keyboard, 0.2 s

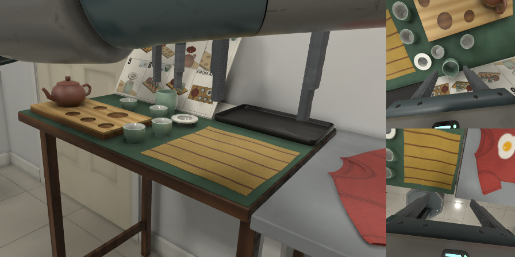R 103 111 465, 0 100 0, 81 0 -59, 128. L -65 174 921, 0 100 0, -71 0 70, 81. Base. Camera 271, 2 32 95, 100 -6 0

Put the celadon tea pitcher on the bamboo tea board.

L> f14 s1
